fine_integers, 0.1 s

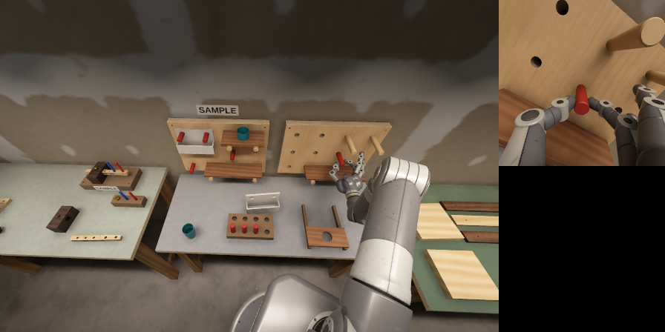R 816 70 278, 90 43 2, 36 -78 50, 18, tips 0 -22 175, 30 98 176, 0 19 178, -30 96 176. Base. Head 28 50. Camera 8 193 1046, 57 30 -77, 47 -88 0
81594,7009,27777,19139,10077,21981,1757,0,-2219,17490,3034,9777,17569,0,1868,17774,-3034,9584,17560,0,0,0,4885,8739

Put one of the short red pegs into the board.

82132,7301,27768,19139,10101,21984,1368,0,-2223,17491,3034,9768,17575,0,1873,17776,-3034,9547,17576,13,0,5,4882,8738
